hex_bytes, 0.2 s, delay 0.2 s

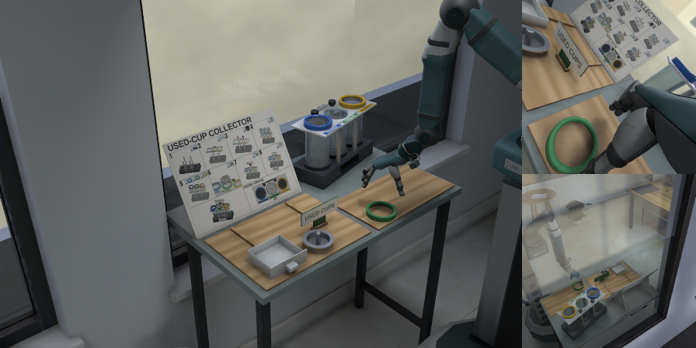R 353 985 1609, 0 100 0, -87 0 49, 96, tips 15 -12 123, 21 106 124, 4 107 125. Base. Camera 1077, -1 50 87, 100 3 0

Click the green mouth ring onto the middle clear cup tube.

8138008798047FA7E7000800800800800800800800800800800800800
